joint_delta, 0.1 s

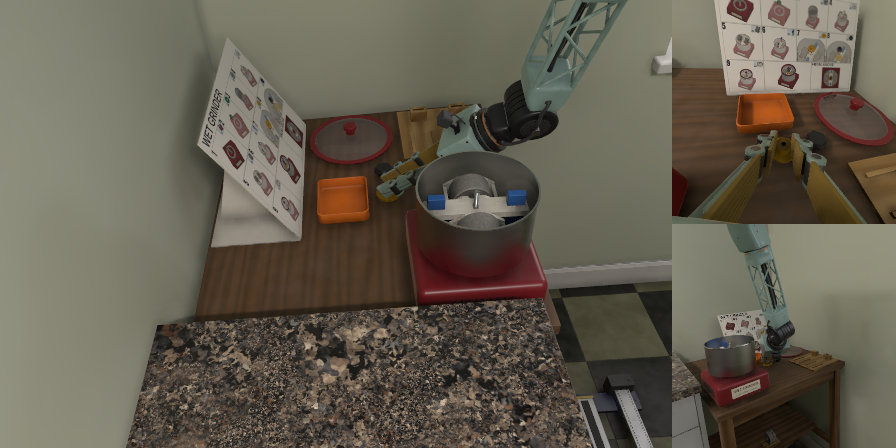R joints -20 68 92 110 41 25, 882 538 34, 23 75 -62, 95 -30 0, 26. Torso joints 242. Camera -89 592 850, 72 6 -69, -1 -100 -10

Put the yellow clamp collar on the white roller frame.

R500492505497499504488
